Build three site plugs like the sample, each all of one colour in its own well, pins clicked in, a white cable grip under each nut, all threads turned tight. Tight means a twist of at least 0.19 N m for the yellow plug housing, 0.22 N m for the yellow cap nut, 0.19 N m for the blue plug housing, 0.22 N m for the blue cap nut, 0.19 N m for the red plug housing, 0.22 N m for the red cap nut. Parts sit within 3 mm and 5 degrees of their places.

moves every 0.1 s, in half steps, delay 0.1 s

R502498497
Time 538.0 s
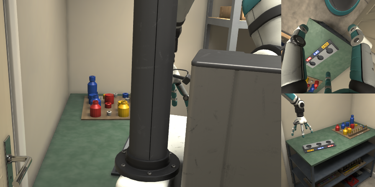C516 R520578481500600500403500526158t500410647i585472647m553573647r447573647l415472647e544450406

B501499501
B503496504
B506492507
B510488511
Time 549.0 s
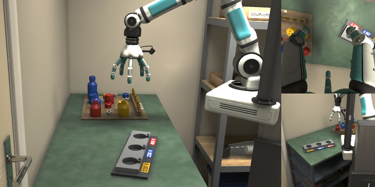C516 R491580603499600500437500423149t500417647i578475647m549567647r451567647l422475647e585475590

R462544612504532505500t500507500i490503500m494492500r506492500l510503500
R462546612504532505500t500506500i490503500m494491500r506491500l510503500
R460546613502532504500t500505500i490503500m494491500r506491500l510503500
R460548613502532504500t500506500i490503500m494491500r506491500l510503500
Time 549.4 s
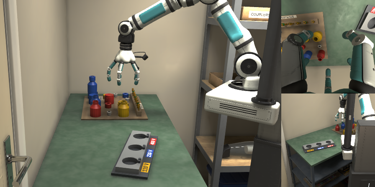C516 R482590627497600502420499440126t500427647i566478647m541557647r459557647l434478647e574482599

R462548612502532504500t500507500i490503500m494491500r506491500l510503500
R462548612502532507500t500508500i489503500m493491500r507491500l511503500
R462546612502532507500t500508500i489504500m493491500r507491500l511504500
R462546612501530506500t500508500i489504500m493491500r507491500l511504500
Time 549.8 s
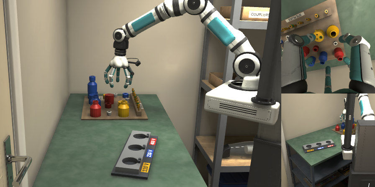C516 R474600651495600503408497460102t500436647i554482647m534546647r466546647l446482647e563494610

R460548611501530506500t500508500i489504500m493491500r507491500l511504500
R460550611501532506500t500509500i495502500m497496500r503496500l505502500
R462550607501532506500t500509500i495502500m497495500r503495500l505502500
R467552598501528506500t500510500i496501500m497496500r503496500l504501500
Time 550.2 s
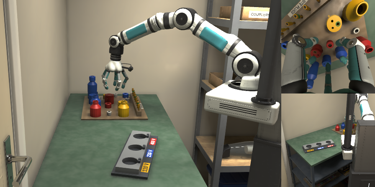C516 R465611675493600504402494482082t500447647i544486647m527538647r473538647l456486647e554512623

R472548579502518504500t500501499i498500499m499498499r501498499l502500499
R478542561502510504500t500511497i483505495m490486495r511486495l517505495
R487532536t500502500i499500500m499499500r501499500l501500500
R497522518502502501500t500504501m501502501r499502501
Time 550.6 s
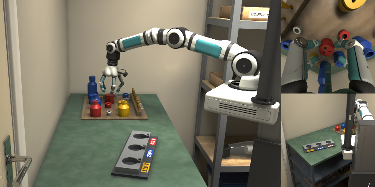C516 R459621691492600505400492494061t500456645i535489645m521529645r479529645l465489645e549535633

R499508504t500501501
R502502501t500502500
Ri501500500l499500500
hold
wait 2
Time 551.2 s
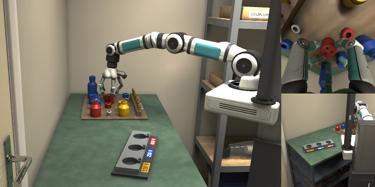C516 R459624692492599506400492495068t500458646i540487647m525534647r476534647l460487647e548541634

hold
R506496499
hold
R506496499
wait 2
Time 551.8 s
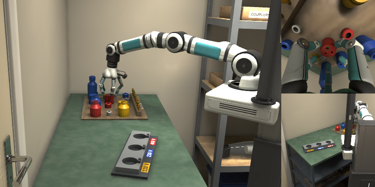C516 R459623692492599506400492495068t500458646i540487647m525534647r476534647l460487647e548540634

R503506500500498500500
R503518500500496500500
R504528498
R503532500t500501500i498501500m499498500r501498500l502501500
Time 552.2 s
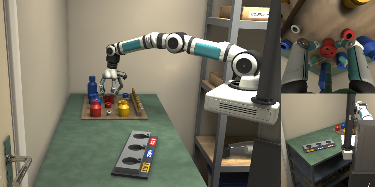C516 R459625692492599506401492493068t500458646i540487647m525534647r476534647l460487647e548541634

R503528500t500505500i495502500m497496500r503495500l505502500
R503518500t500508500i492503500m495493500r505493500l508503500
Rt500510500i490503500m494491500r506491500l510503500
Ri495501500m497496500r503496500l505501500
